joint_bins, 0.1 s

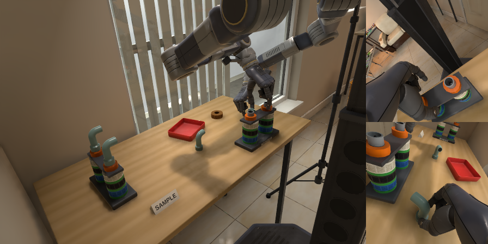R joints 59 58 -114 68 113 -63 -74, 366 -198 29, -36 6 -93, 17 99 0, 9, tips 16 29 125, 15 61 125, 7 45 63, -10 43 57, -21 41 51. L joints -7 61 -85 78 97 -93 -97, 245 -87 160, 0 0 -100, 100 -3 0, 41, tips 15 -8 124, 15 -85 125, 6 -44 74, -10 -40 66, -21 -40 59. Torso joints 654. Base. Camera -208 634 534, 70 -54 -46, -65 -76 -9

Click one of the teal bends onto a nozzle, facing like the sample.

128 128 128 128 128 128 128 0 128 128 128 128 128 128 128 128 128 128 128 128 128 128 128 128 128 128 128 128 128 128 111 128 128 128 128 128 128 128 128 128 128 128 128 128 128 128 128 128 128 128
